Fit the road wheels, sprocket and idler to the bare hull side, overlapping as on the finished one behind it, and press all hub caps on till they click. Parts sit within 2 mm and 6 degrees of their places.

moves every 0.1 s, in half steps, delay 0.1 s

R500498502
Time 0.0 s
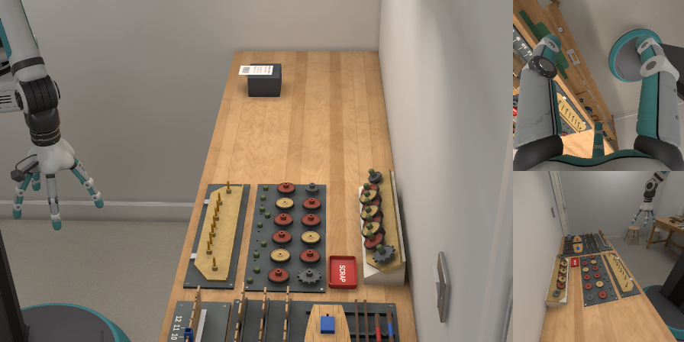C532 R388730598500600500483500599158t500410647i585472647m553573647r447573647l415472647e353590655

B503498500
B512492500
R500500500 B524485500
B535478500
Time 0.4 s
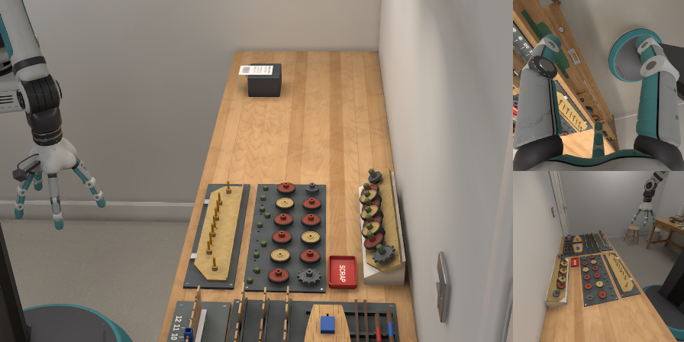C532 R390729597500600500483500599158t500410647i585472647m553573647r447573647l415472647e355590654

B543474500
B547471500
B548470500
B545472500
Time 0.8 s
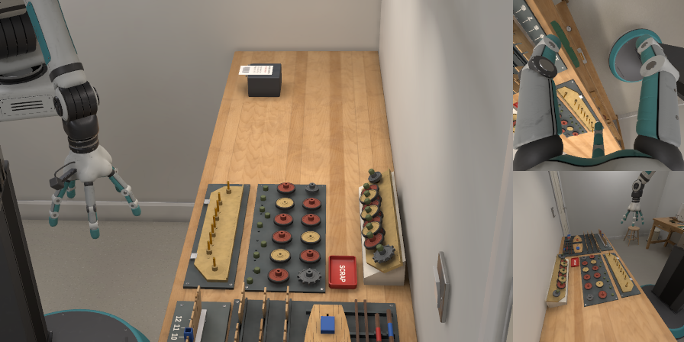C532 R412730589500600500483500599158t500410647i585472647m553573647r447573647l415472647e374590646

B539476500
B530481500
B519488500
B508495500
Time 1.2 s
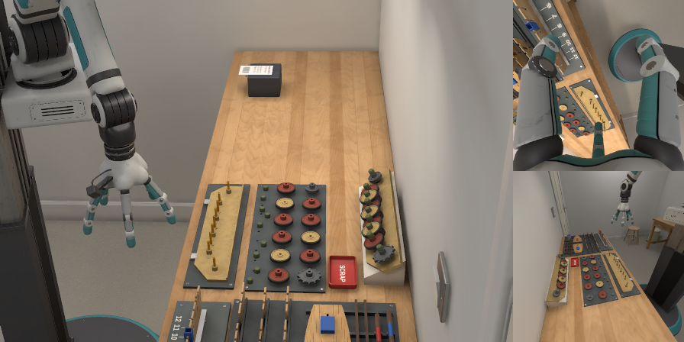C532 R428730582500600500483500599158t500410647i585472647m553573647r447573647l415472647e393590638

hold
hold
hold
hold
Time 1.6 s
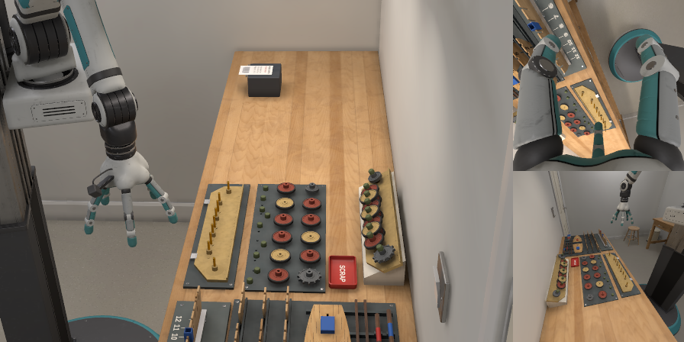C532 R429729581500600500483500599158t500410647i585472647m553573647r447573647l415472647e395590638

hold
hold
hold
hold
Ri502500499l498500499
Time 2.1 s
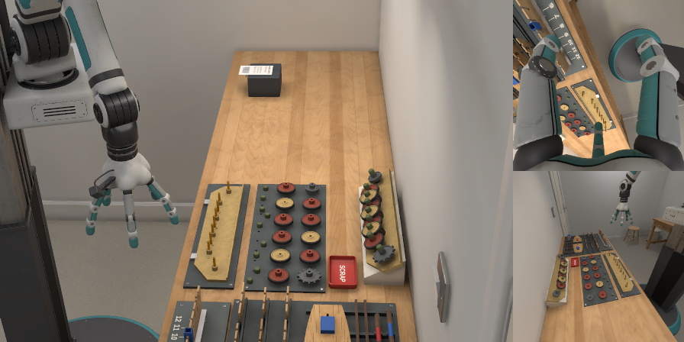C532 R430730581500600500483500599158t500410647i585472647m553573647r447573647l415472647e395590637

Ri509497496l491497496
Ri513496493l487496493
Ri517494490l483494490
Ri513496492l487496492
Ri512496491l488496491
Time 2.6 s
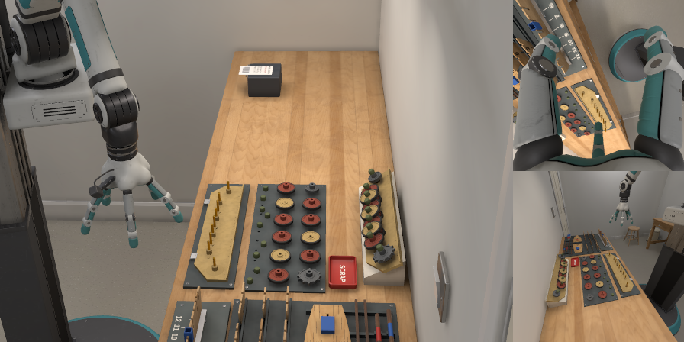C532 R430730581500600500483500599158t500410647i597468641m553573647r447573647l403468641e395590637

Ri510497492l490497492
Ri508497493l492497493
hold
R504498504t500503500m498497500r502497500
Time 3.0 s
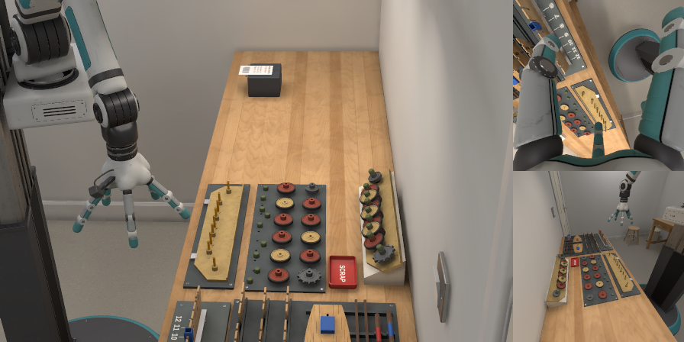C532 R430730581500600500483500599158t500410647i611464631m553573647r447573647l389464631e395590637

R514498508500502500500t500507500m496494500r504494500
R534500515500506500500t500510500m494492500r506492500
R557500525500510500500t500511500m494492500r506492500
R573500532500514500500t500509500m494492500r506492500
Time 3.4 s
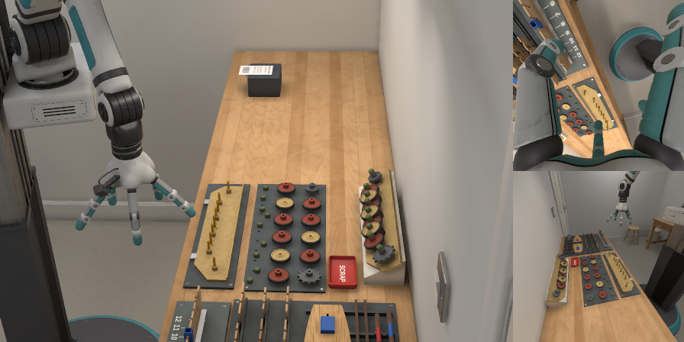C532 R433730582500600500485500599149t500417647i613463629m549567647r451567647l387463629e397590638

R581502536500516500500t500507500m494492500r506492500
R585508538500516500500t500505500m494491500r506491500
R587516538500516498500t500505500m494491500r506491500
R587528538500516498500t500506500m494491500r506491500
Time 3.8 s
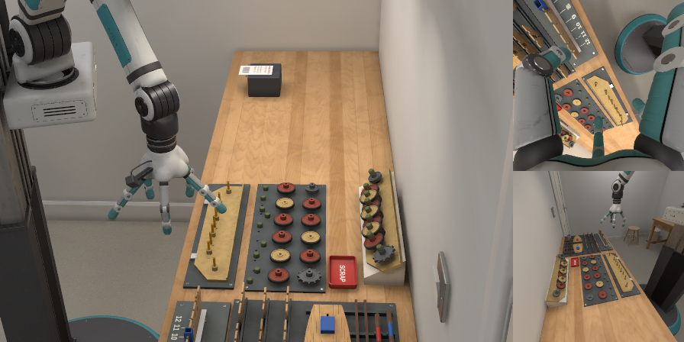C532 R450731590499600500496500600126t500427647i613463629m541557647r459557647l387463629e405592640

R585540536500516498500t500507500m498497500r502497500
R585548536500514500500t500508500m497497500r503497500
R585550536500514500500t500508500m498498500r502498500
R585552538500516498500t500504500i498501502m495493499r505493499l502501502
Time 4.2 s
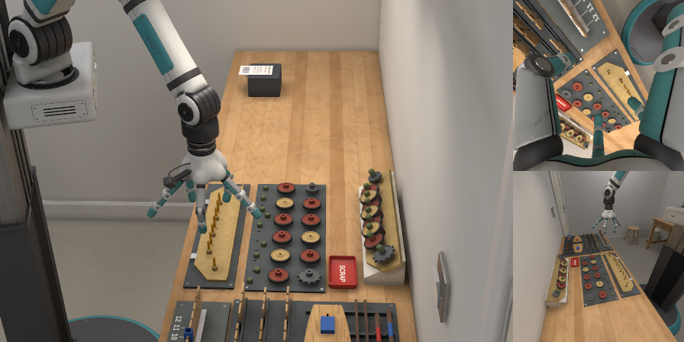C532 R470739598499600500508500600110t500435647i613463629m537550647r463550647l387463629e417600639

R585552538500516498500t500497500i500501500m500499500r500499500l500501500
R585550536500516498500t500499500i501500500m500500499r500500499l499500500
R583550536500516498500m500501500r500501500
R583552536500516498500t500514499i497500502m493491499r507491499l503501502
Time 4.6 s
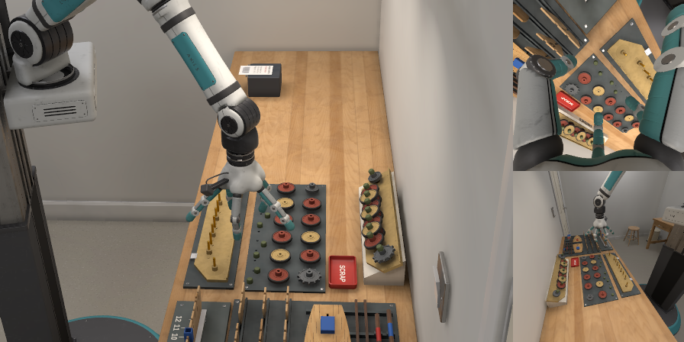C532 R489751605499600500520500598103t500437647i612464630m534547647r466547647l388464630e431612640

R585552538500514498500t500501499i500499500m500501500r500501500l500499500
R585552538500514498500t500502499i501500500m501500500r499500500l499500500
R585550536500516498500t500496500m504505500r496505500
R581546534500516498500
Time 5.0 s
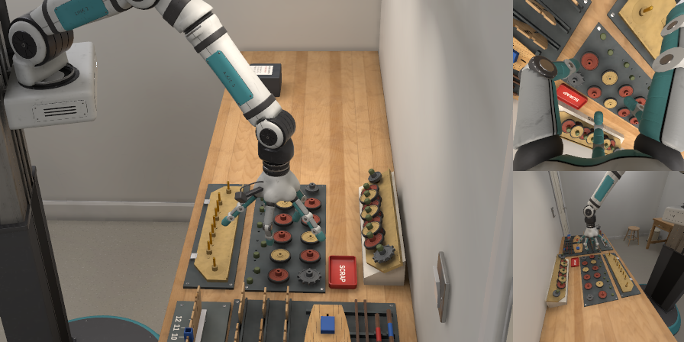C532 R508763613499600500531500595097t500442646i613463629m533545646r467545646l387463629e443627643

R575540532500514498500m501502500r499502500
R561530527500510498500l499499498
R540518519500508498500i502499498
R520508510l498499497
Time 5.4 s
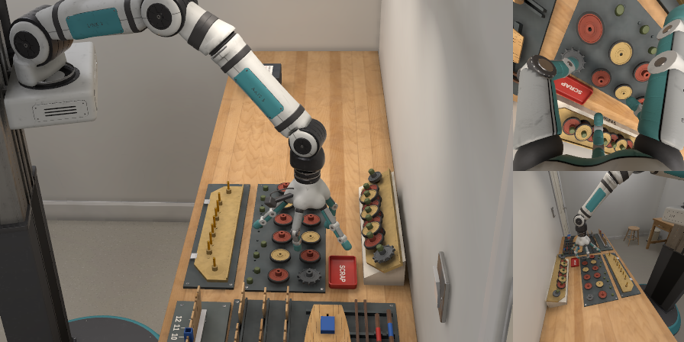C532 R524772620499600500541500591102t500441646i611464631m535548646r465548646l389464631e451643647

hold
Ri500500499l496499496
hold
hold
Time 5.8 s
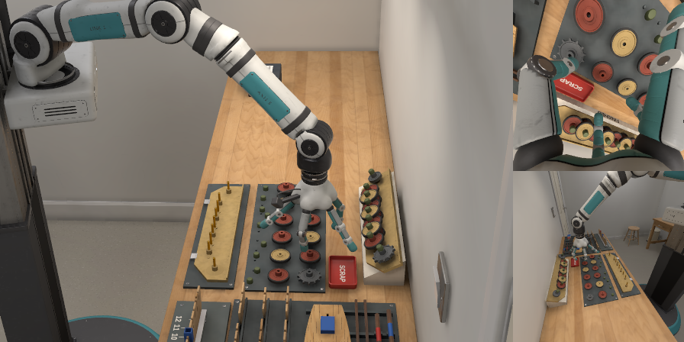C532 R527773621500600500543500590102t500441646i613463629m535548646r465548646l391464632e452646648

hold
R498496502i500500501
hold
R496496502i500500501
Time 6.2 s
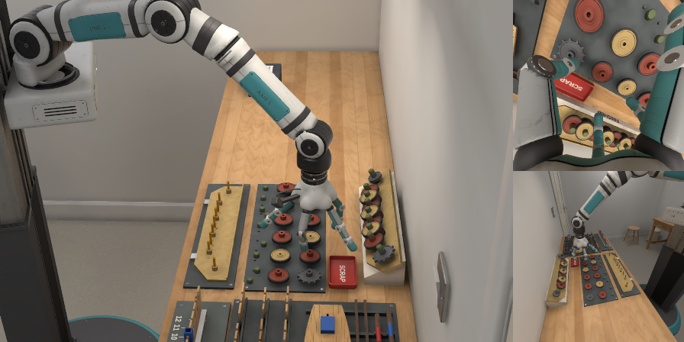C532 R527773622500600500543500590102t500441646i613463629m535548646r465548646l390464632e452646648

hold
hold
Ri501500499
hold
hold
Ri502499498
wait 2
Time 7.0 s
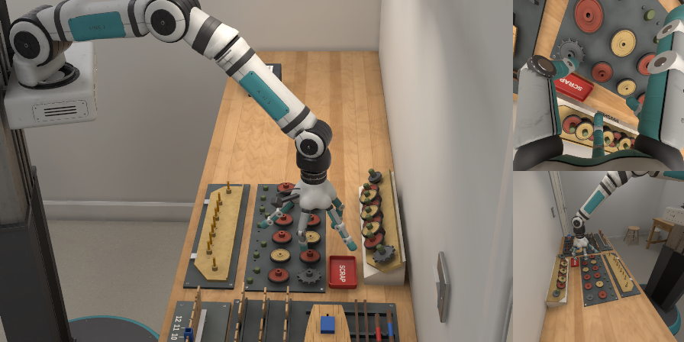C532 R527773622500600500543500590102t500441646i611464631m535548646r465548646l390464632e452645648

R496510502t500502500i500500499m499499500r501499500l497499497
R492528504t500505500m497496500r503496500
R488548506t500508500m495493500r505493500
R488558508t500510500m494491500r506491500
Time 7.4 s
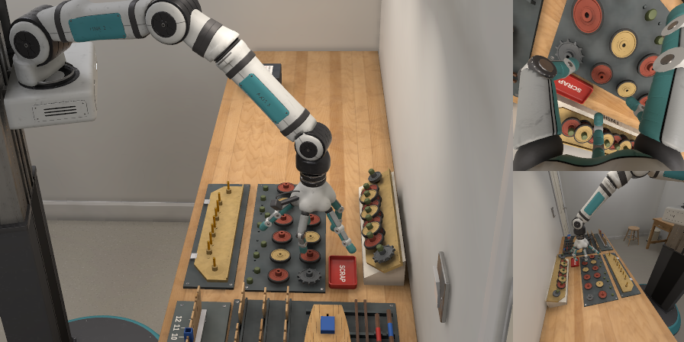C532 R526776622500600500543500590099t500443647i612464630m534547646r466547646l390465632e453647648

R490558506t500511500m493490500r507490500
R494548502t500511500i501500500m493490500r507490500
R498532500t500512500m493491500r507491500
R498518500t500512500m493491500r507491500
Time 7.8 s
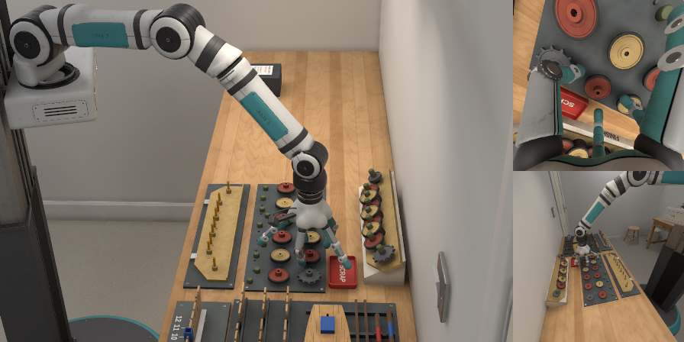C532 R525788623500600500543500590073t500456647i613463629m526536646r474536646l390464632e454656647

Rt500511500m493491500r507491500
Rt500508497i498501502m496494498r504494498l498499498
Rt500501500i499500500m500499500r500499500l497499497
Rt500503499m499498499r502498499
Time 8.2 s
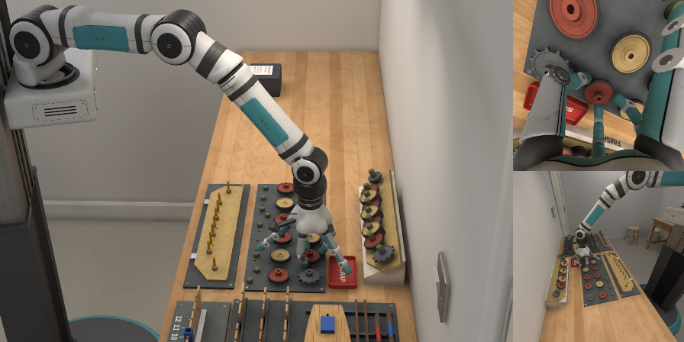C532 R525791623500600500543500590049t500468646i613464629m519527646r481527646l390464632e454658647

Rt500513495i497501503m493490496r507490496l499500499
R498496502t500524488i496501503m487482491r513482491l502501501
R496482502t500528484i494502505m484478487r515478487l505501504
R494464502500502500500t500526486i494502505m486480489r514480489l505501504
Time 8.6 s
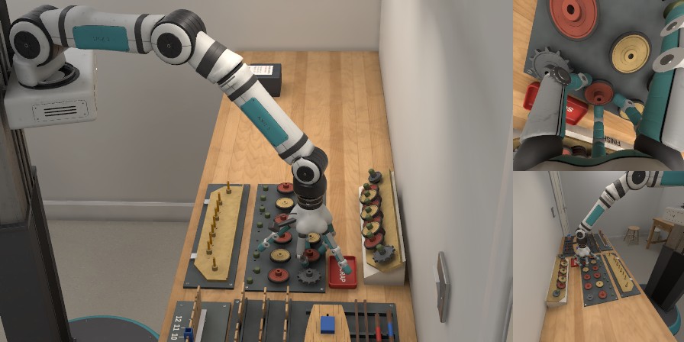C532 R525791623500600500543500590045t500470645i610464631m518525646r482526646l392465634e454658647

R480444504500508500500t500524487i494502505m488482490r513482490l504501503
R462434509500518500500t500523489i494502504m489483491r513483491
R438448515500530500500t500522489i494502504r512484491l502501501
R414472522500542500500t500521490i494502504m490484492
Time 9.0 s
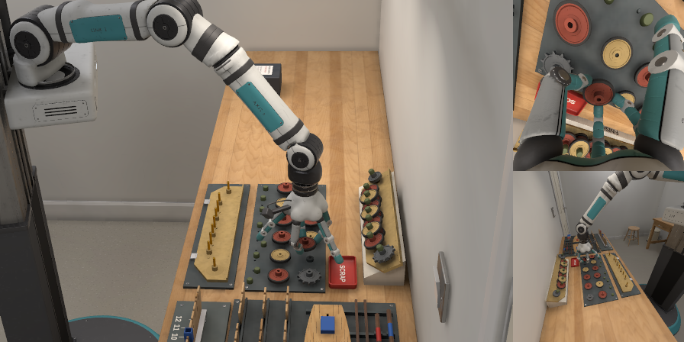C532 R521780624500600500549500587045t500471645i603467637m518525645r482525646l399467639e452645648

R403488526500548500500t500520490i493502504r511484492
R399494526500548502500i493502504m490485492r511485492l498499498
R399498526500548502500i493502504
R399500526500550500500t500519491i494502503m490485493
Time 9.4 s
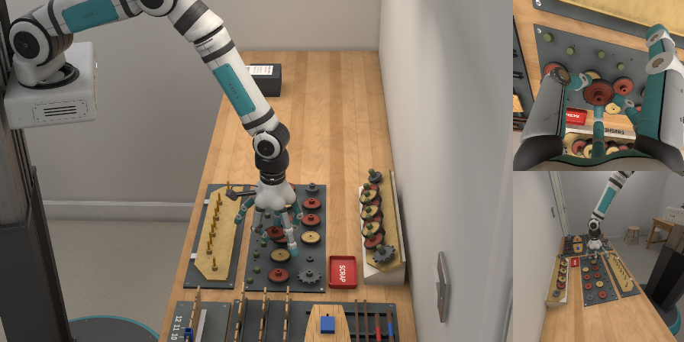C532 R501777629500600500575500566045t500470645i595469642m518525646r482525646l404469643e447630649

R399500524500550500500r510485493
R399498524502550502500
R403498524502548502500
R411500524500544502500
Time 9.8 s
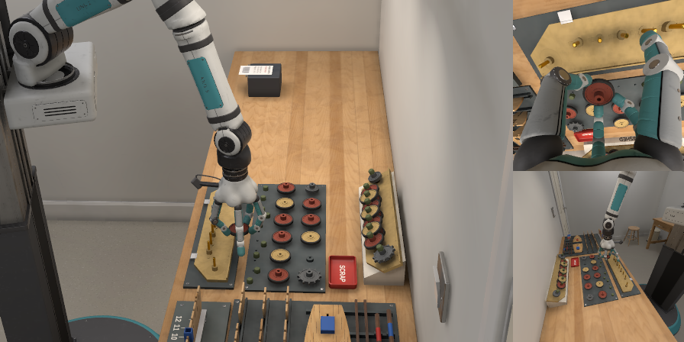C532 R479777634500600500594500534045t500470645i590471645m518525646r482525646l405469643e442620649

R432508518500532500500t500518492m491486493r510486493
R456514511500520500500
R478510505500510502500t500517492
R492504502r509487493
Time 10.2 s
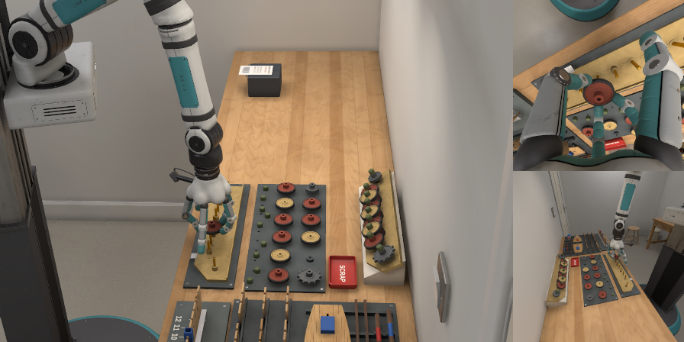C532 R465778638500600500600500509045t500470646i590471645m518525646r482525646l405469643e440618648

Rm492487493
R498498500
hold
hold
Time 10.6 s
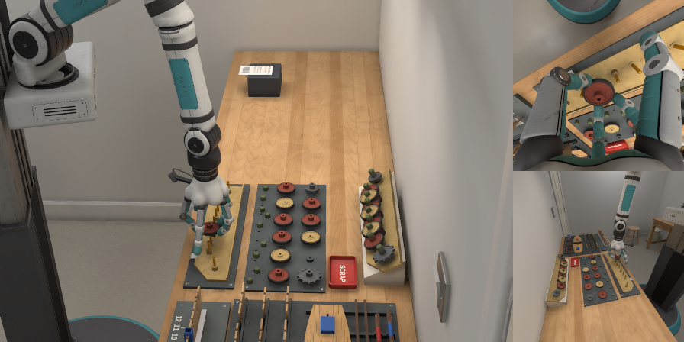C532 R464779638499600500600501508045t500470646i590471645m518525646r482525646l405469643e440618648

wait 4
R498502500
R498504500
R498506500
R498508500
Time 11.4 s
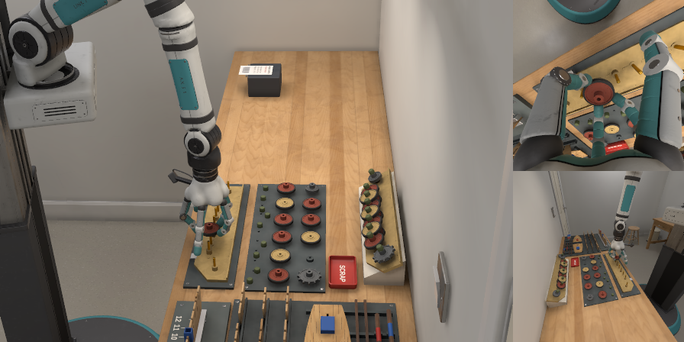C532 R464780638499600500600501508045t500470646i590471645m518525645r482525646l405469643e440619648

R498510500
R498510500500500498500
R498510500
R498510500
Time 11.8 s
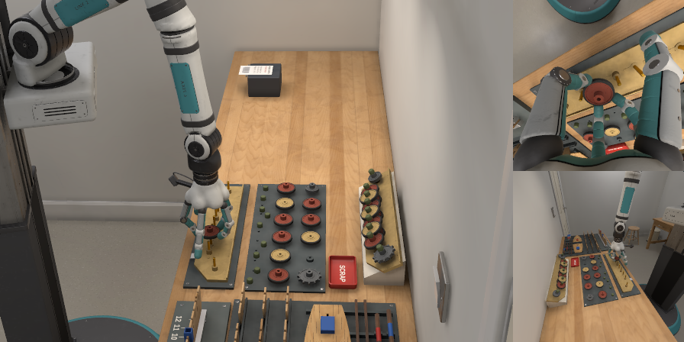C532 R464782638500600500600500508045t500470646i590471645m518525645r482525646l405469643e442621648

R498510500
R498510500m491486493r509486493
R498510500
R498510500
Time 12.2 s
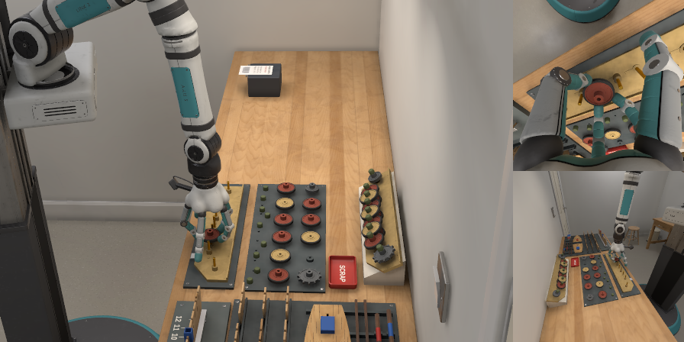C532 R464785638500600500600500508045t500470646i590471645m518525645r482525646l405469643e443623647

R498510500
R498510500
R498510500
R498508500
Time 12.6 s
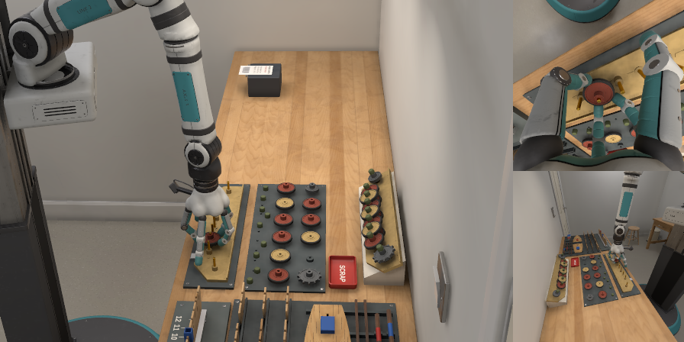C532 R464787638500600500600500508045t500470646i590471645m518525645r482525646l405469643e444625646

R498504500
hold
hold
R498500500t500513494m493489495r507489495l496499498
Rt500505499m498496499r502496499l499500499
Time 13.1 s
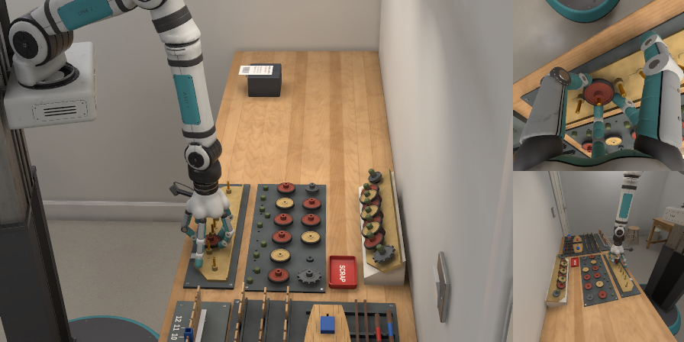C532 R464789638500600500600500508045t500470646i590471645m518525645r482525646l405469643e444626646

R498500500t500499500m500501500r500501500l501500500
Rl501500501
Rt500499499m500501499r500500499
R498496500m501500500r499500500
